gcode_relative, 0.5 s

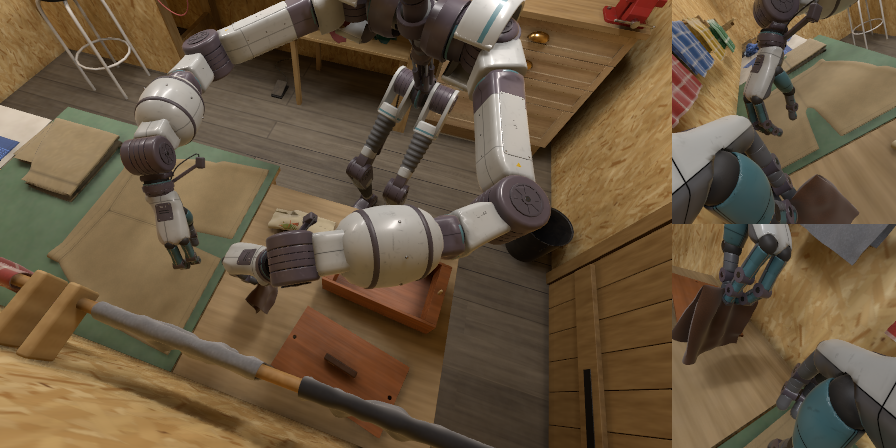R 912 -126 934, 9 10 -99, 67 73 13, 35, tips 21 30 153, 30 86 154, 5 85 154. L 869 73 986, -1 -1 -100, -37 93 0, 0, tips 20 -43 154, 29 -63 155, 7 -61 154. Camera 974 356 1690, -40 -27 -88, -59 81 2

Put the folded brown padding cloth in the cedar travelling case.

T1 G91 G1 X0.0 Y0.0 Z0.0 A0.0 B0.0 C0.0 S34.9
T2 G91 G1 X-11.7 Y8.6 Z19.5 A0.0 B0.0 C-0.8 S0.0
